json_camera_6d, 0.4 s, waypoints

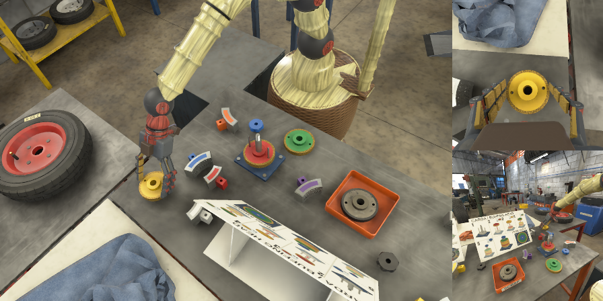R -228 104 1054, -17 85 50, -83 -40 40, 99. Camera 935, -12 -57 -81
{"arm": {"position": [-0.228, 0.104, 1.054], "rotation": [-0.535, 0.350, -0.769, -0.828, -0.397, 0.396], "gripper": 0.099}}

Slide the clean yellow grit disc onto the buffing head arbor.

{"arm": {"position": [-0.222, 0.032, 0.962], "rotation": [-0.571, 0.335, -0.750, -0.800, -0.431, 0.417], "gripper": 0.089}}
